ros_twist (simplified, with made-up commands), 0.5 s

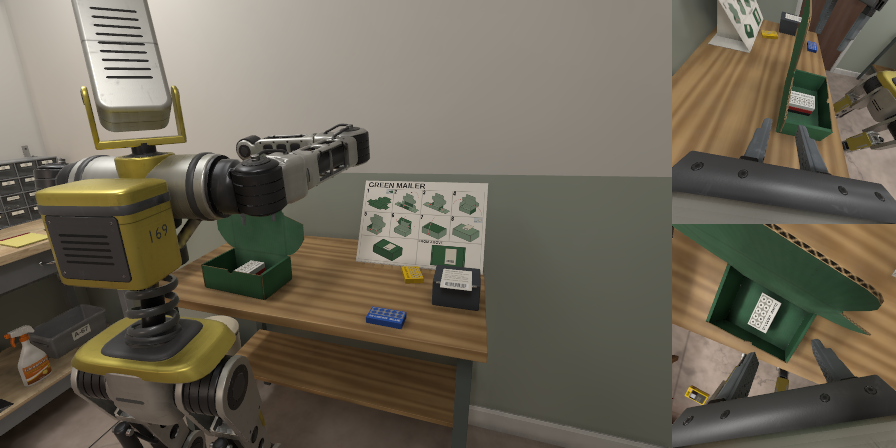R 390 -46 227, 12 6 -99, 48 -88 1, 74. L 530 203 210, -19 -79 -59, -97 22 1, 34. Base. Camera -550 -502 519, 93 22 -30, 22 -98 -5

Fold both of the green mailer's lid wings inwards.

right_twist: {linear: {x: 0.016, y: -0.078, z: 0.047}, angular: {x: -0.02, y: 0.02, z: 0.68}}
right_gripper: {position: 0.074}
left_twist: {linear: {x: 0.000, y: 0.000, z: 0.000}, angular: {x: 0.00, y: 0.00, z: 0.00}}
left_gripper: {position: 0.034}
cmd_vel: {linear: {x: 0.000, y: 0.000}, angular: {z: 0.000}}
